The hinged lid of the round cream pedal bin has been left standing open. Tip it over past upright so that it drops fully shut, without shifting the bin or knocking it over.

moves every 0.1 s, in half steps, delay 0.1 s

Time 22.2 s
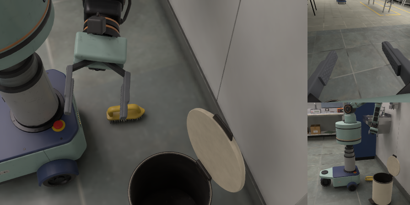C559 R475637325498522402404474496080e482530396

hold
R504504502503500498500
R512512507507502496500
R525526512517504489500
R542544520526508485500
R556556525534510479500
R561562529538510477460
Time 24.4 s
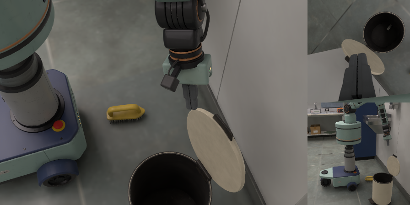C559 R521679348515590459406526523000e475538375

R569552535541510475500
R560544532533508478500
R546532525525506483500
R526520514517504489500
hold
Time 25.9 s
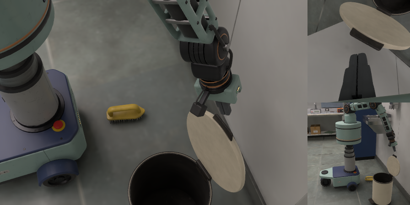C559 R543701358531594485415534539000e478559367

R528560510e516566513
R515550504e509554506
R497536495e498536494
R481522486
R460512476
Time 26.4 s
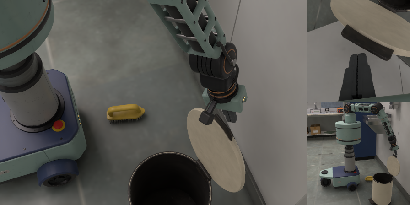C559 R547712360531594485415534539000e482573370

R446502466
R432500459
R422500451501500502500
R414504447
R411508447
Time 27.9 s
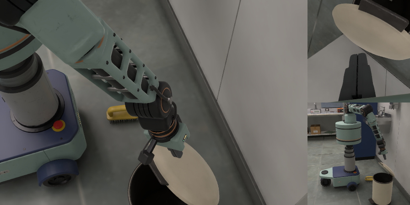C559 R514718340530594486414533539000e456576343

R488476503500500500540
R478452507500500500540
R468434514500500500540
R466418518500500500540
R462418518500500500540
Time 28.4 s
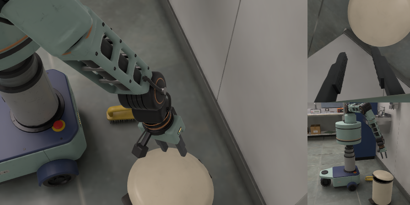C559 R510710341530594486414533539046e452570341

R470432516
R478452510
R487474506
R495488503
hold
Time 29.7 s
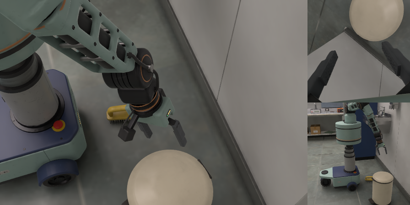C559 R505698344530594486414533539080e446557339

done
